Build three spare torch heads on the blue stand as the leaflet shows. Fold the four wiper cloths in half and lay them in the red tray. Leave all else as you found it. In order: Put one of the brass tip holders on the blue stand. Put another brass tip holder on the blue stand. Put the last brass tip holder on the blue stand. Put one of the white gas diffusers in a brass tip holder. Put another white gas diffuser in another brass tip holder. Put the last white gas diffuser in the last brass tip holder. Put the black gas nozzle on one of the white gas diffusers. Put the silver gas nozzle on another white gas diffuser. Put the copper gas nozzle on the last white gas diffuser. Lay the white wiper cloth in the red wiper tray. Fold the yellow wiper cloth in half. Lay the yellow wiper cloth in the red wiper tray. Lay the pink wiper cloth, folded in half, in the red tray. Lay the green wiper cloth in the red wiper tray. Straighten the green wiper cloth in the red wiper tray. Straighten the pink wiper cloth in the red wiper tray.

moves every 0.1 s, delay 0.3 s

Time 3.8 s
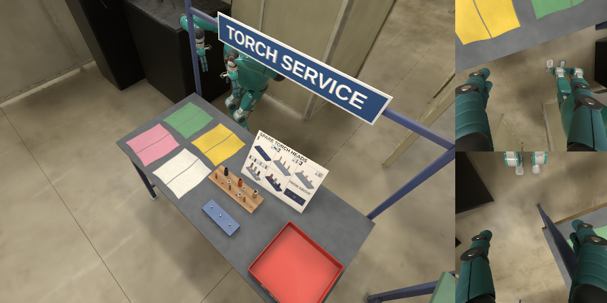C554 R451781652500600501541501409126t500425646i512574647m488574647e419734719 L505768572500600499460501592126t500575645i512426647m488426647e575736564

hold
L499500503500504499500
L498500509500510497500
L498500513499514495500
L498499513499515495500
L498499512499514496500
L498500513499514496500
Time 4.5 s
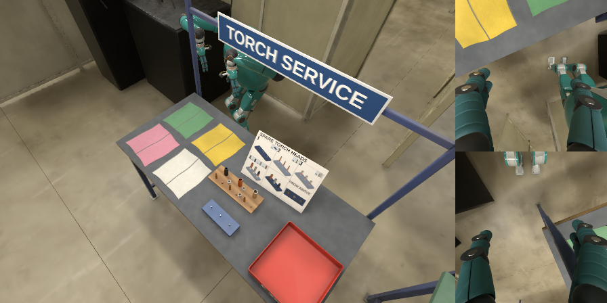C554 R451781652500600501541501409126t500425646i512574647m488574647e419734719 L504768575504600498472503596126t500575645i512426647m488426647e572735563

L497500513499515495500
L497499513500515495500
L498499513500514495500
L498500513499514495500
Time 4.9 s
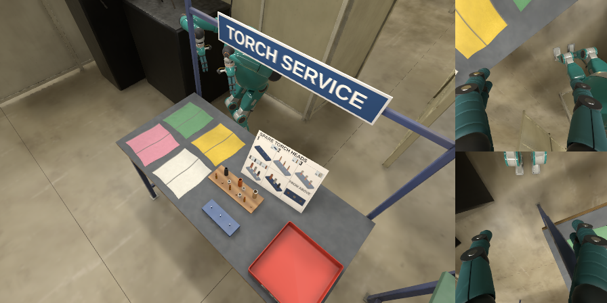C554 R451781652500600501541501409126t500425646i512574647m488574647e419734719 L503768580510599495494506600126t500575645i512426647m488426647e566734562

L498500513499514495500
L498500513499514496500
L498499513500515496500e487493502
L498499513500515495500e487490503
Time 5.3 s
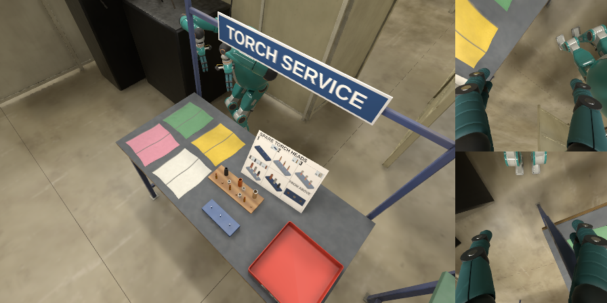C554 R451781652500600501541501409126t500425646i512574647m488574647e419734719 L503768586516598490517507598126t500575645i512426647m488426647e559732562

L498499513499514495500
L498500513499514495500
L498500513500514496500
L498500513500515496500
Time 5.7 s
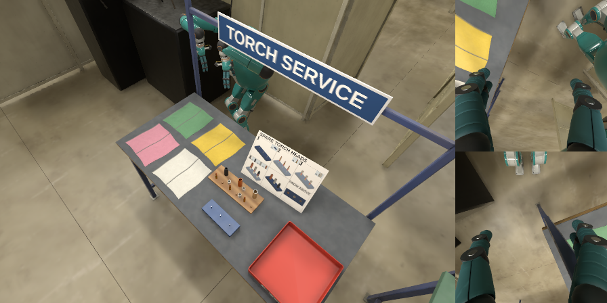C554 R451781652500600501541501409126t500425646i512574647m488574647e419734719 L502767592521597485539506592126t500575645i512426647m488426647e553728563

L498500513499515495500
L498499513499514495500
L498499509500510497500
hold
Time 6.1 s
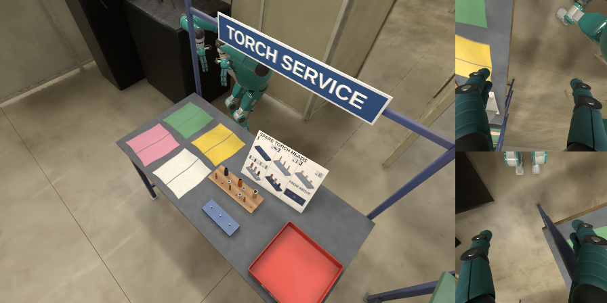C554 R451781652500600501541501409126t500425646i512574647m488574647e419734719 L501767597523595479556504582126t500575645i512426647m488426647e548726564

L501500500500501500500
L501500500
hold
R500511508
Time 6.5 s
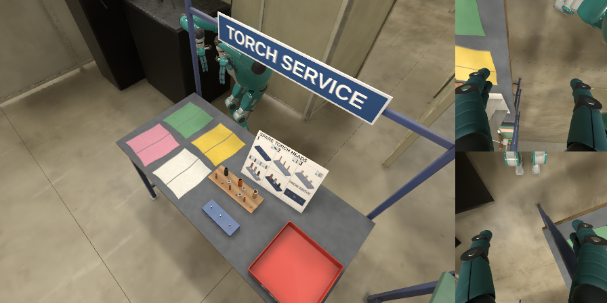C554 R451781652500600501541501409126t500425646i512574647m488574647e419734719 L501767599524594476566502575126t500575645i512426647m488426647e543724565

R502528520
R503539528
R502541530
R502541530
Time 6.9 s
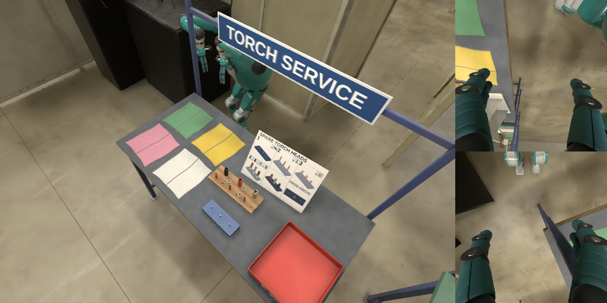C554 R451785655500600500541501409126t500425646i512574647m488574647e418735720 L501767599524594476566502575126t500575645i512426647m488426647e543724565

R503541530
R502541530500501500500e495520525
R502541530
R502540530
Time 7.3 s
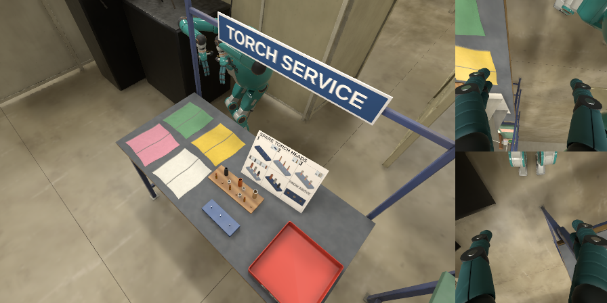C554 R452803668500600500541500409126t500425646i512574647m488574647e414745731 L501767600524594476566502575126t500575645i512426647m488426647e543724565

R502540530
R502540530
R502541531
R501541531500500501500
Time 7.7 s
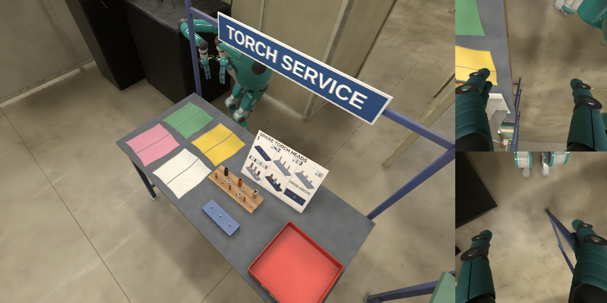C554 R453821681500600500540500409126t500425646i512574647m488574647e412755742 L501767600524594476566502575126t500575645i512426647m488426647e543724565

R501540531
R500540531
R500540531e510517531
R499540531e511514530
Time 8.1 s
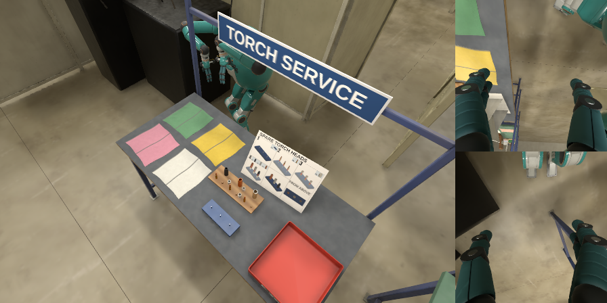C554 R454841697500600500540500409126t500425646i512574647m488574647e414768758 L501767600524594476566502575126t500575645i512426647m488426647e543724565

R499540532
R500539532
R500539531
R501540531
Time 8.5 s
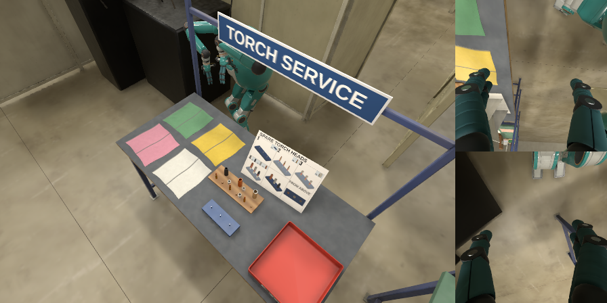C554 R454859710500600500540500409126t500425646i512574647m488574647e419776772 L501767599524594476566502575126t500575645i512426647m488426647e543724565

R502540531
R503540531
R505540531
R507539531e513513512
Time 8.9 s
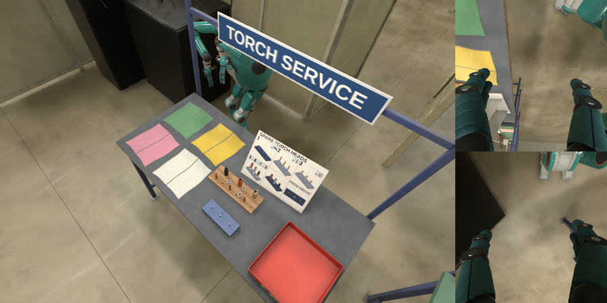C554 R455877724500600500541499409126t500425646i512574647m488574647e426782783 L501767600524594476566502575126t500575645i512426647m488426647e543724565

R508539530
R511539529501500500500
R514538530
R515537530
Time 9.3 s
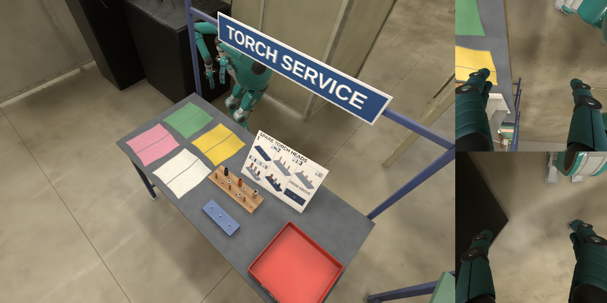C554 R458894737500600499540499409126t500425646i512574647m488574647e432788789 L501767600524594476566502575126t500575645i512426647m488426647e543724565

R517537530
R519536529
R521535529
R522535529
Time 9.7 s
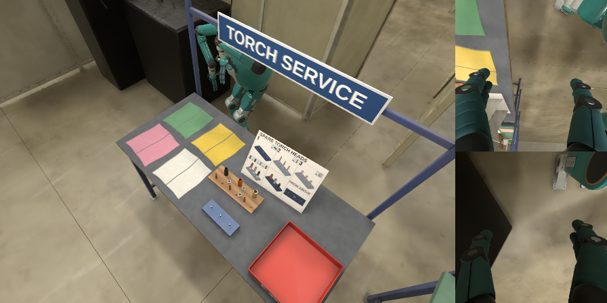C554 R465911751500600500540500409126t500425646i512574647m488574647e439796793 L501767600524594476566502575126t500575645i512426647m488426647e543724565

R523534528e523521505
R525533528e524521504
R526533528e527522504
R519524521e522516503
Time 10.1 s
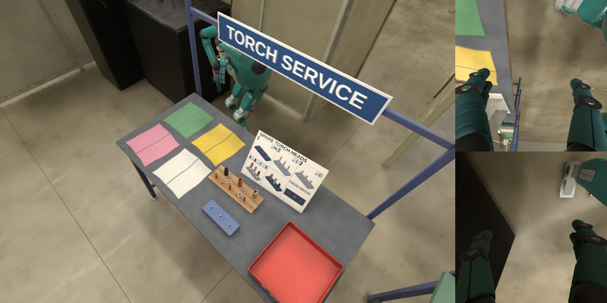C554 R474927763500600500540500408126t500425646i512574647m488574647e449806796 L501767600524594476566502575126t500575645i512426647m488426647e543724565

R508510509e510507501 L500500500
hold
hold
hold
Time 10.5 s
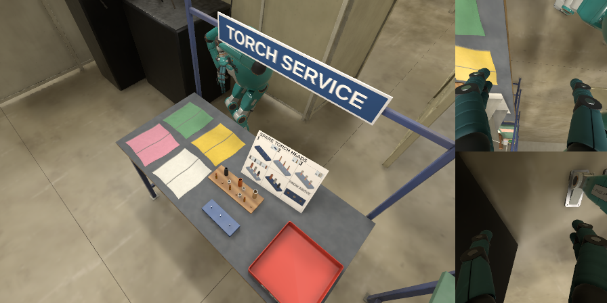C554 R482937772500600500540500408126t500425646i512574647m488574647e457812797 L501767600524594476566503575126t500575645i512426647m488426647e543724565

hold
R499499500 L500499500e503495502
R496494499500500501500e511493507 L501492501500500501500e510480508
R493485497499500502500e521484513 L501482502e517462515
R494478498499500502500e523477513 L502475502499500502500e520452521
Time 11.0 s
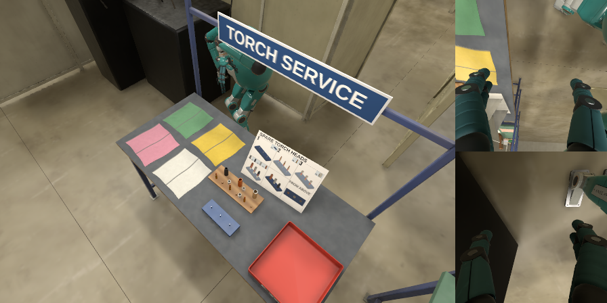C554 R482937772500600500540500408126t500425646i512574647m488574647e458812797 L501767600524594476566502575126t500575645i512426647m488426647e543724565

R497476499e522476511 L501474501e521450524
R501478500e521478510 L500478500e518451527
R505483502500500499500e521482507 L499485499e514454529
R510491505501500498500e519490505 L497496498501501498500e507463526
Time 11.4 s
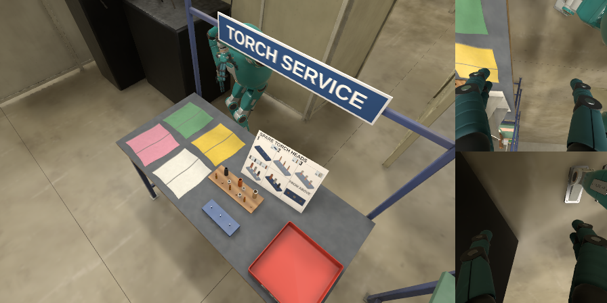C554 R479931770498600499540500409126t500425646i512574647m488574647e464806802 L502759600522594475566504575126t500575645i512426647m488426647e549710571

R510498505501500498500e513497503 L497503498e500480516
R507501503501500498500e505501502
hold
R498499499
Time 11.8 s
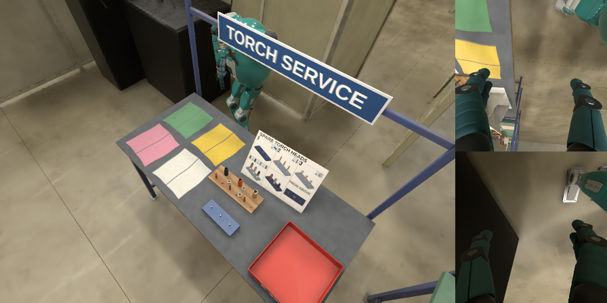C554 R480923771498600499540500409126t500425646i512574647m488574647e473798805 L502752600523594475566503575126t500575645i512426647m488426647e556690583

hold
L500499500 B500500503
B499500511
B499500523
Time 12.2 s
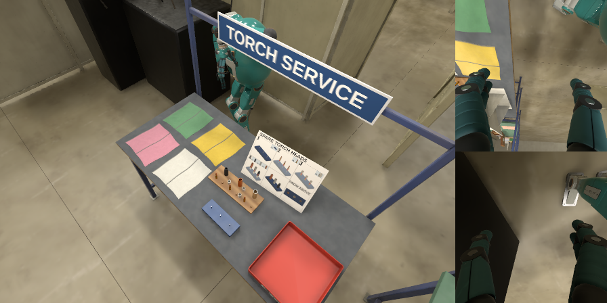C554 R482923772500600500540500409126t500425646i512574647m488574647e474798805 L501754599524594476566502575126t500575645i512426647m488426647e555689584

B499500536
B498501547
B497501556
B497501564
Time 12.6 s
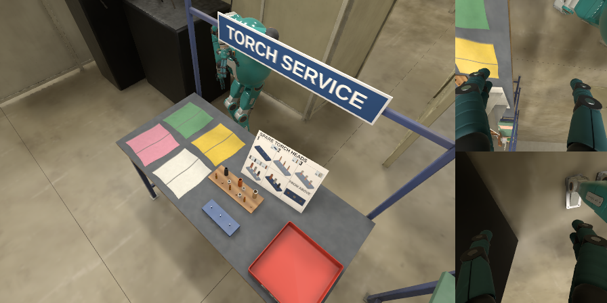C554 R480923770500600500544500410126t500425646i512574647m488574647e471798803 L504753598525594476564503577126t500575645i512426647m488426647e559689585

B497500570
B497500573
B497501575
B497501575
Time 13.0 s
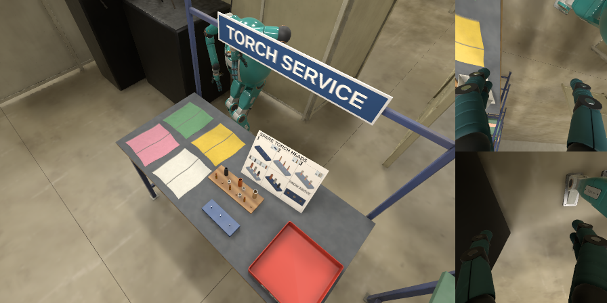C554 R468923759500600500560500420126t500425646i512574647m488574647e450798788 L525753595529594482548503588126t500575645i512426647m488426647e584690594

B497500573
B497500568
B498501562
B498501554
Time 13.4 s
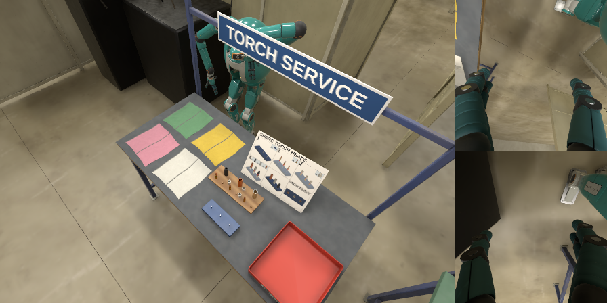C554 R457923744500600500575500434126t500425646i512574647m488574647e436798772 L547753596532594488529503596126t500575645i512426647m488426647e602690604

B498500544
B498500533
B499500521
B500500509
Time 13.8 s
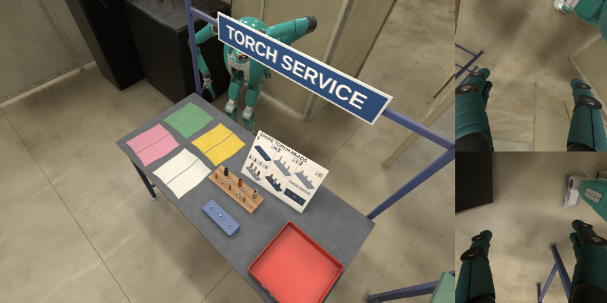C554 R450923728500600500587500451126t500425646i512574647m488574647e423798749 L568753601534594495508503600126t500575645i512426647m488426647e622690623

B499500506
B496498513
B494496524
B491494534
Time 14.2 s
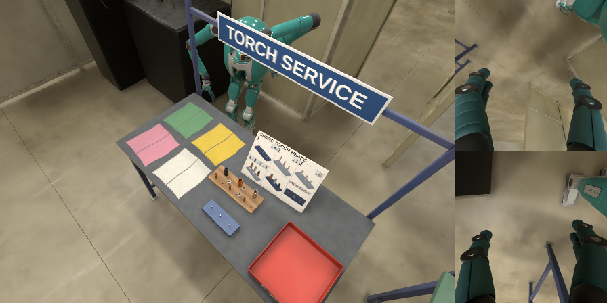C554 R449923724500600500590500456126t500425646i512574647m488574647e421798744 L574753604534594497503503600126t500575645i512426647m488426647e626689627

B488492544
B486490553
B485489560
B484488566
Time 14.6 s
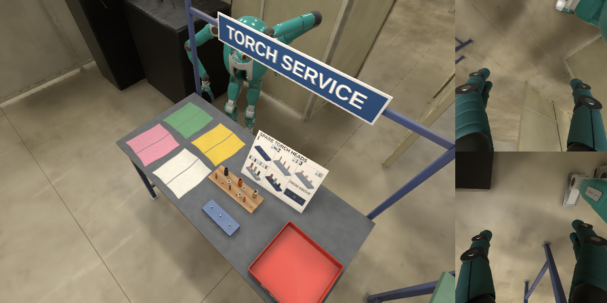C554 R446923720500600500593500464126t500425646i512574647m488574647e416798737 L581753611534594499494503600126t500575645i512426647m488426647e631689641

B483487571
B481487575
B480486578
B480486578
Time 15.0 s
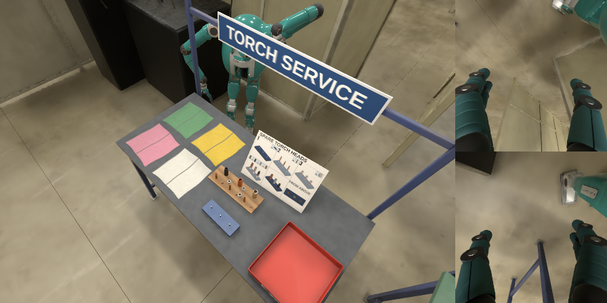C554 R442923712500600500598500479126t500425646i512574647m488574647e410798725 L593753627534594505478503598126t500575645i512426647m488426647e637690661

B481486577
B482486575
B482486572
B483488567
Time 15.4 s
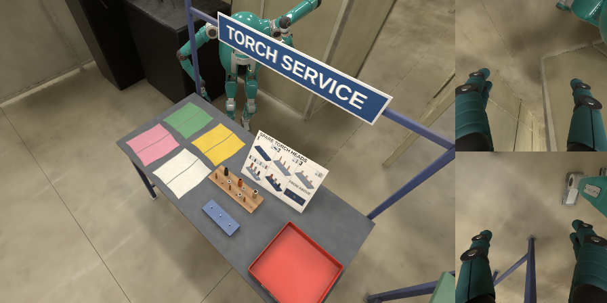C554 R439923698500600500600500506126t500425646i512574647m488574647e404798700 L607753656531594514453503588126t500575645i512426647m488426647e641690705

B485490560
B487491554
B488492545
B491493536
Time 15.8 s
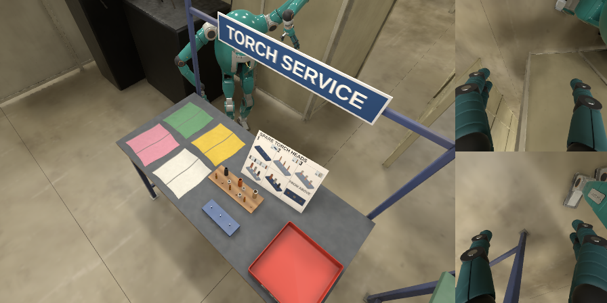C554 R439923687500600500596500527126t500425646i512574647m488574647e405798682 L612753681528594520435503576126t500575645i512426647m488426647e635690736

B493495526
B496498516
hold
hold
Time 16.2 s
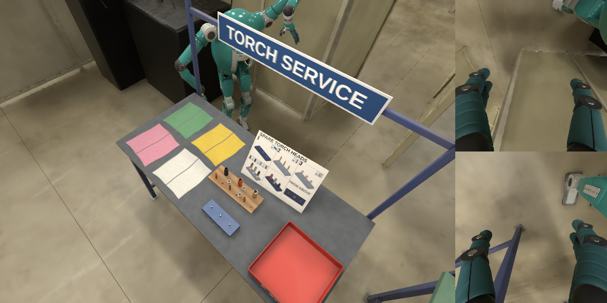C554 R440923680500600500592500540126t500425646i512574647m488574647e407798672 L612753697525594523426503567126t500575645i512426647m488426647e628689752

hold
R500500500
hold
hold
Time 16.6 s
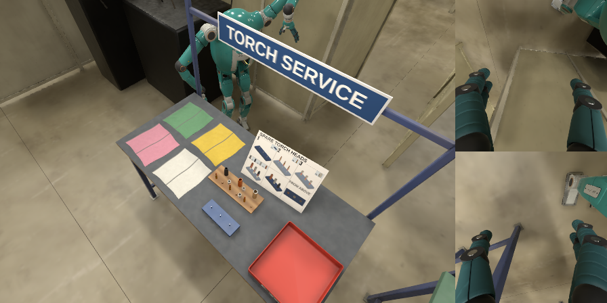C554 R441923679500600500591500541126t500425646i512574647m488574647e407798671 L613753699524594524425503566126t500575645i512426647m488426647e628689753

hold
hold
B500497500
B500492500
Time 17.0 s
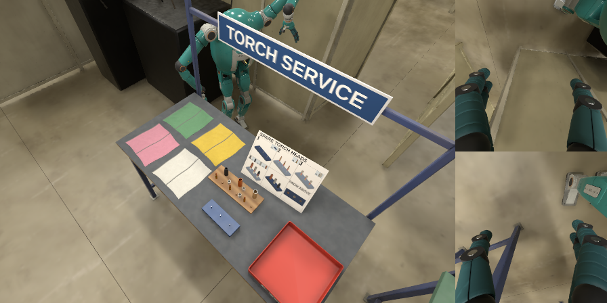C554 R441923679500600500591500541126t500425646i512574647m488574647e407798671 L613753699524594524425503566126t500575645i512426647m488426647e628689753

B500486500
B499480499
B499476499
B499472499
B499469500
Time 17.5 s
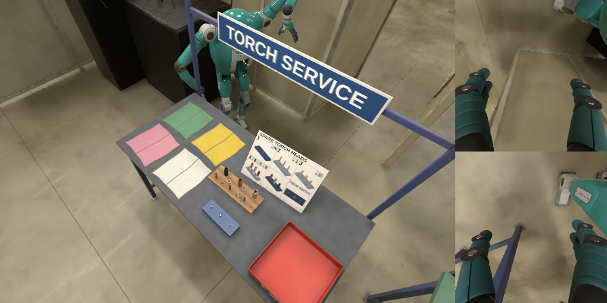C554 R438923678500600500591500541126t500425646i512574647m488574647e404798670 L610753698524594524425503566126t500575645i512426647m488426647e625689752

B499467500
B500466499
B500465499
B499465499
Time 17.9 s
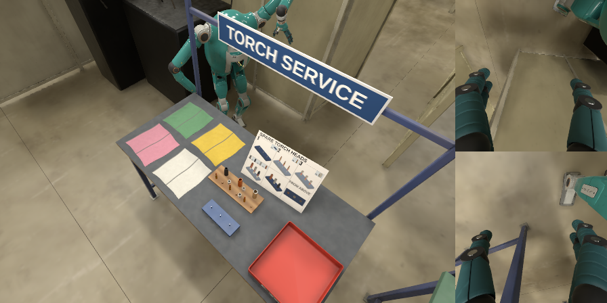C554 R425923673500600500591500541126t500425646i512574647m488574647e389798664 L597753692524594524425503566126t500575645i512426647m488426647e611689746

B499466499
B499468499
B499471499
B499474500
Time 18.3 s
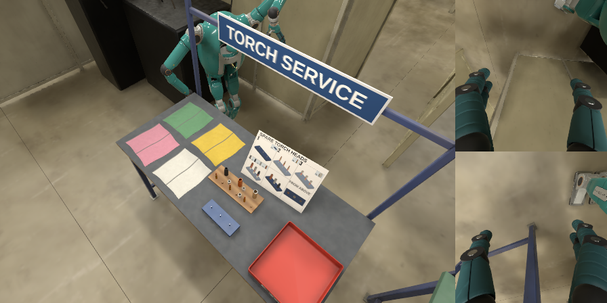C554 R410923667500600500591500541126t500425646i512574647m488574647e375798658 L583753686524594524425503566126t500575645i512426647m488426647e596689739

B499478500
B500483500
B500489499
B500494500
